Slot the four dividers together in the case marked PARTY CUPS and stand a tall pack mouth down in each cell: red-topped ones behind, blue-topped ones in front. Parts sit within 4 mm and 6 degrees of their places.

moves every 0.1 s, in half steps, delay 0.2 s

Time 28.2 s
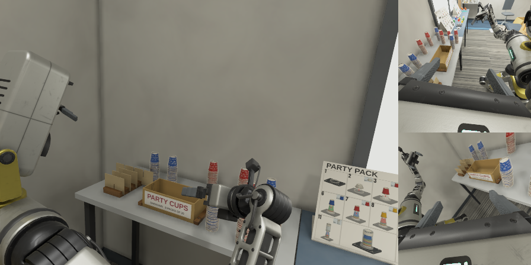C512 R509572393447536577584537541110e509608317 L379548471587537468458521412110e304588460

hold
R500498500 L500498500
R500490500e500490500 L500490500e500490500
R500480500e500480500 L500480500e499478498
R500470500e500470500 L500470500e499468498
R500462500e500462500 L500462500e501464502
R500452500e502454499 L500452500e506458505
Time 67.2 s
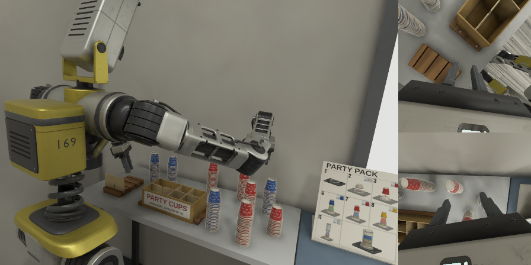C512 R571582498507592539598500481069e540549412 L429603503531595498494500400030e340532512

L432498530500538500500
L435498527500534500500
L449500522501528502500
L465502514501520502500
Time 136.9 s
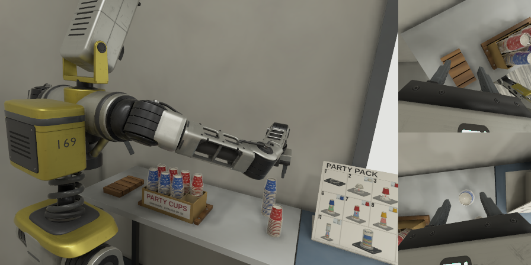C512 R585590485513592538595500468069e543547402 L428588527538591516539500408063e336531509

R500516500500502500496
R501534502
R501554502500502500496
R501564502
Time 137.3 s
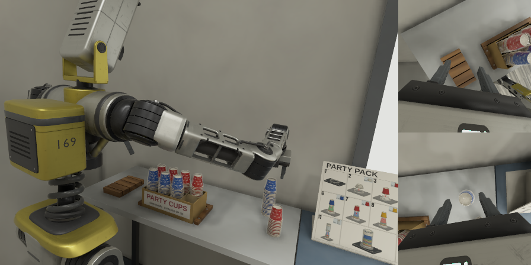C512 R585592485513592538595500467065e543548402 L428588527538591516539500408063e336531509

R498564501500500500496
R500554500
R500540500500500500496
R500530500
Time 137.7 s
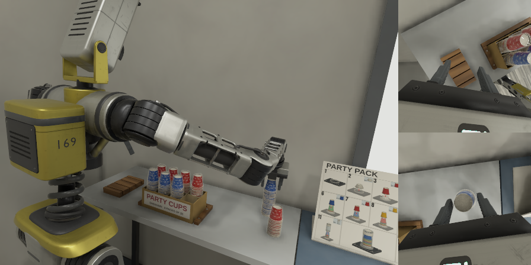C512 R585607486513592538594500467056e541553403 L428588527538591516539500408063e336531509

R500516500
R499506498
hold
R500498500500500500496
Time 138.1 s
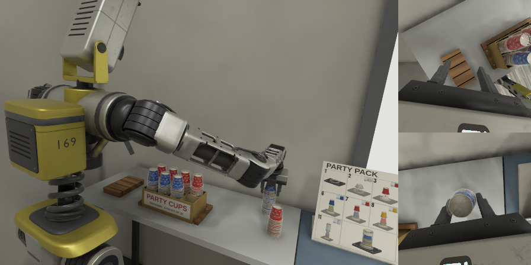C512 R585611486513592538594500467052e540554404 L428588527538591516539500408063e336531509

hold
R500500500500500500496
R500500500
R500500500500500500496
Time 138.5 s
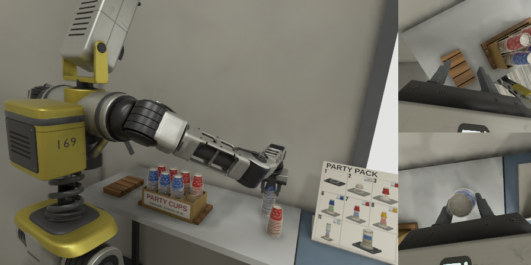C512 R585611486513592538594500467048e540554404 L428588527538591516539500408063e336531509

hold
R500500500500500500506
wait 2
R500484500
R500466500500498500500
R497442500500494500500
R492426499500488500500
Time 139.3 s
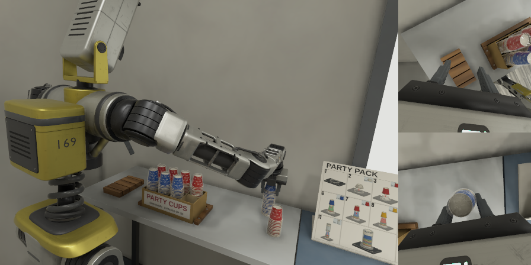C512 R585608486513592538595500467048e541553403 L428588527538591516539500408063e336531509

R478414494500482500500
R459412489500478500500
R437426481500478500500
R418448475498478501500
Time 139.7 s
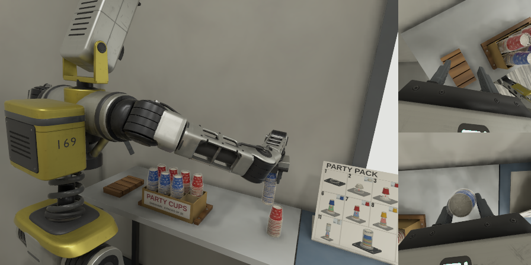C512 R582592485510592539597500477048e544547398 L428588527538591516539500408063e336531509

R405472472500478503500
R398488470500480503500
R396498470500482503500
R396502470498482501500
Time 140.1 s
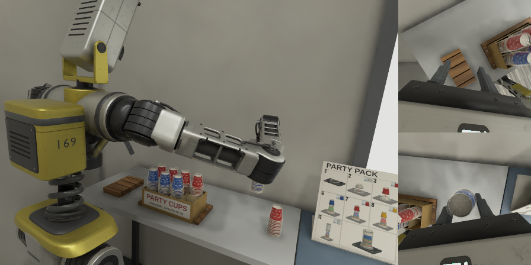C512 R564582479503592540600499493048e545545387 L428588527538591516539500408063e336531509

R394502468498482501500
R394502468500482503500
R394502468500482503500
R396502470501482502500
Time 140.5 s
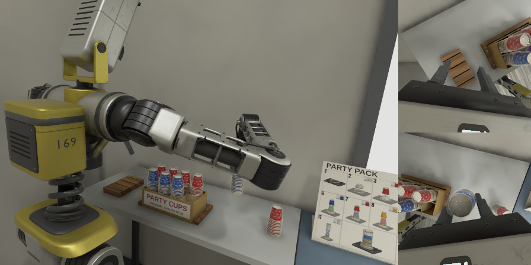C512 R542582472498592540600499506048e544544379 L428588527538591516539500408063e336531509

R397504471500482500500
R396506477498482501500
R401508496498482501500
R410512514500482503500
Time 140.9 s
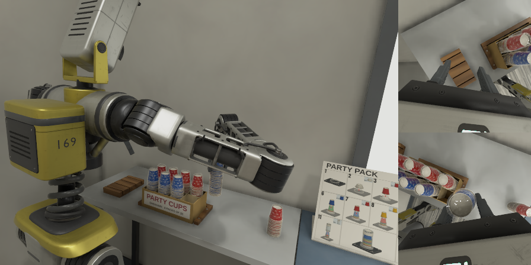C512 R519582466493592539598499519048e544545377 L428588527538591516539500408063e336531509

R434514523501486502500
R460510521500492500500
R481504512500496500500
hold
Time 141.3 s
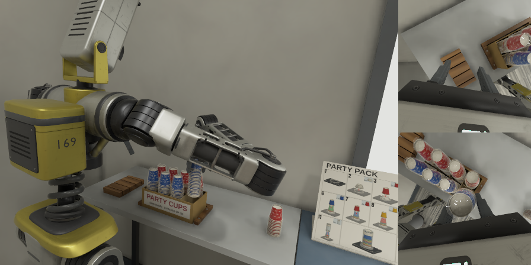C512 R504584468488592538596500529048e543551385 L428588527538591516539500408063e336531509

hold
hold
hold
R500514500
R501528502
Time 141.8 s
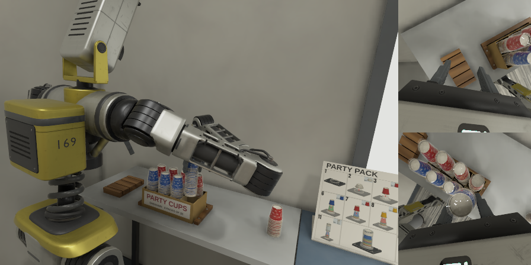C512 R501585469488592538595500531048e543552388 L428588527538591516539500408063e336531509

R501538502
R500546500
R500558500
R500566500
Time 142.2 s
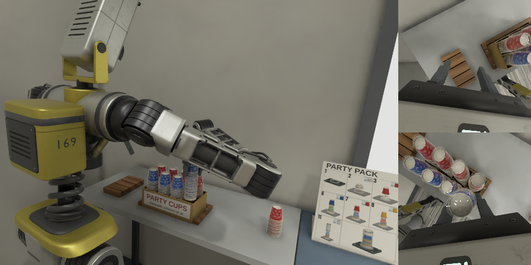C512 R502591470488592538595500531048e542555386 L428588527538591516539500408063e336531509

R500564500
R499554498
R500540500
R500526500
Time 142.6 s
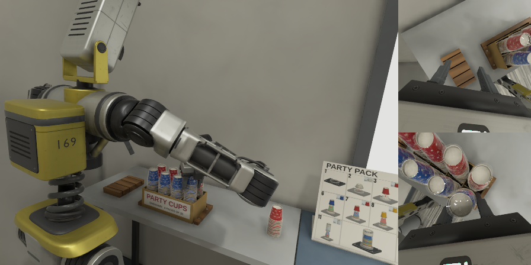C512 R502605470488592538595500531048e539559384 L428588527538591516539500408063e336531509

R502514499
hold
hold
R500500500
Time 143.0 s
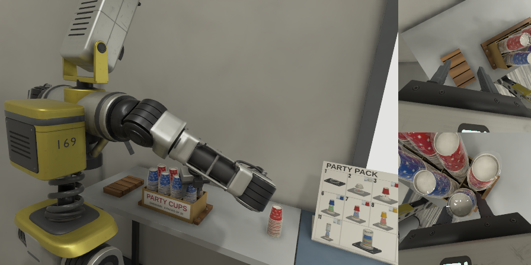C512 R501610470488592538595500531048e539560383 L428588527538591516539500408063e336531509

R500500500498500501515
hold
hold
hold
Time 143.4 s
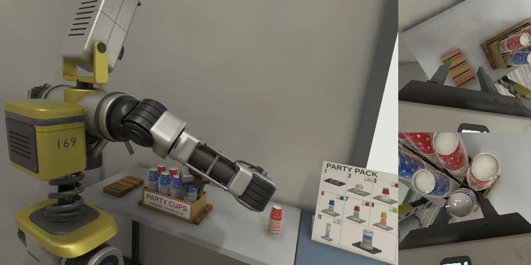C512 R502610469487592537595501531063e539560383 L428588527538591516539500408063e336531509

R500496500
R500482500
R500460500
R500430500
R504410502
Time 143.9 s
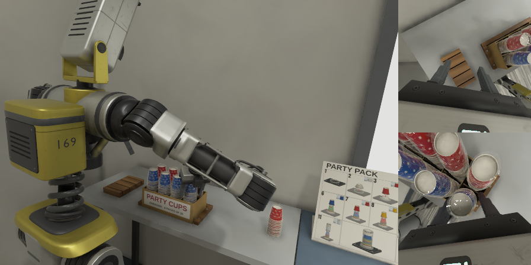C512 R502607469487592537595501531063e539559384 L428588527538591516539500408063e336531509

R521404504
R545412506
R574440511
R589468514
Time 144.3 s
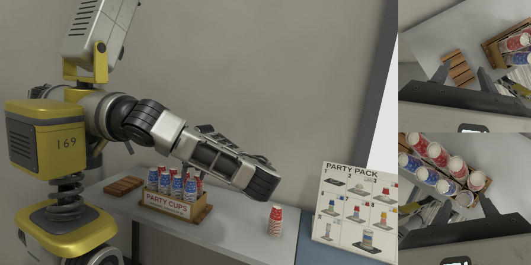C512 R503591470487592538595500531063e542554386 L428588527538591516539500408063e336531509

R575486512
R552492508
R525496503
R508500501
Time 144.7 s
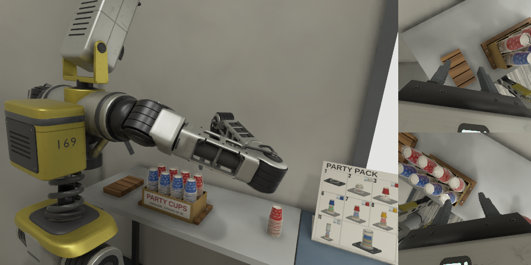C512 R521581473487592537595501531063e544548383 L428588527538591516539500408063e336531509

hold
hold
hold
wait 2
R499500498
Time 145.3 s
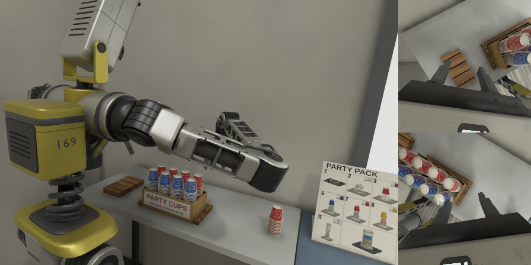C512 R523581473487592537595501531063e544547383 L428588527538591516539500408063e336531509

hold
hold
hold
hold
hold
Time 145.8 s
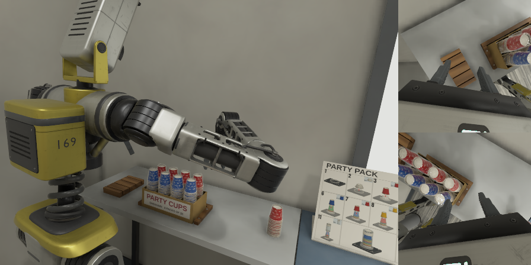C512 R523581473487592537595501531063e544547383 L428588527538591516539500408063e336531509

hold
hold
hold
hold
